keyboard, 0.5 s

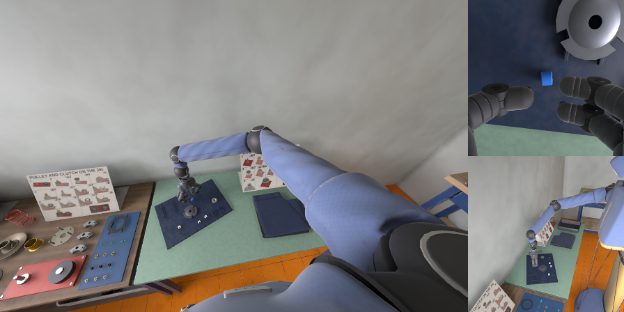R -284 904 560, 1 100 0, -80 1 -60, 24, tips 0 -24 158, 15 22 160, -15 23 160. Base. Camera 1734, 0 69 72, 100 0 0

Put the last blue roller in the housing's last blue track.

> a1 s1 x1
